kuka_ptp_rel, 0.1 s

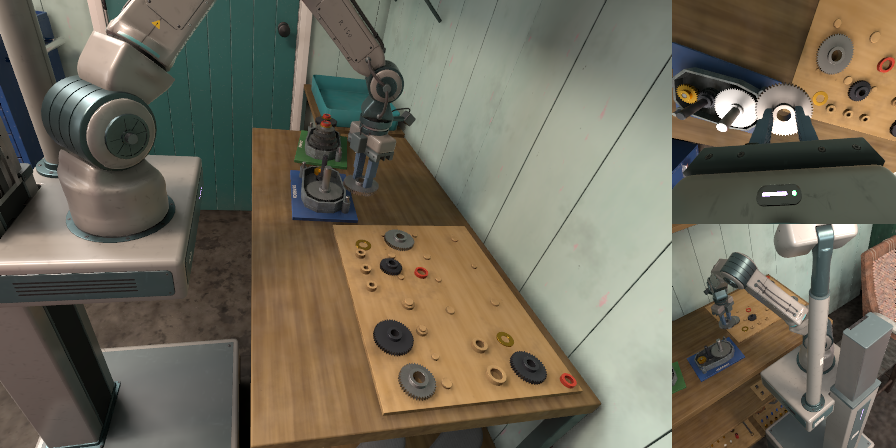R joints -47 40 -40 106 34 47 -31, 535 149 920, 0 0 -100, 36 -93 0, 31. Torso joints 536. Base. Camera 262 -574 1341, 24 77 -59, 97 -19 15

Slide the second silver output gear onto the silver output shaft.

PTP_REL {A1 -2.61, A2 -1.15, A3 0.14, A4 0.74, A5 -1.07, A6 -0.10, A7 1.45}
GRIP(21.2)
